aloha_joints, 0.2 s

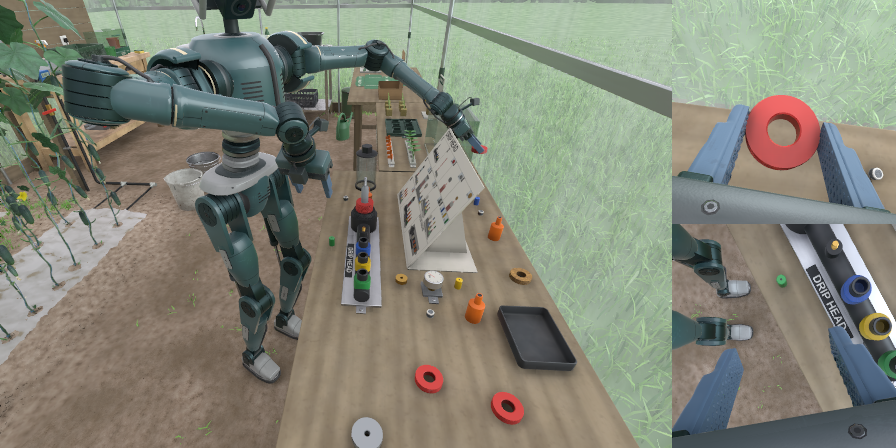R joints 117 59 -125 118 -62 57 -54, 381 -173 253, -6 43 -90, 99 16 0, 66. L joints 93 55 -121 69 -125 30 66, 652 494 179, 68 24 -69, 34 -94 1, 52. Torso joints 498. Base. Camera 790 -781 648, -41 72 -56, 87 49 -1
[1.616, 0.967, -2.113, 1.213, -2.179, 0.520, 1.144, 0.47, 2.044, 1.024, -2.183, 2.067, -1.082, 0.987, -0.940, 0.60, 0.498, 0.000, 0.000, 0.000]

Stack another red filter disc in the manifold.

[1.781, 1.020, -2.140, 1.326, -2.090, 0.633, 1.055, 0.43, 2.045, 1.025, -2.183, 2.068, -1.082, 0.988, -0.939, 0.60, 0.498, 0.000, 0.000, 0.000]
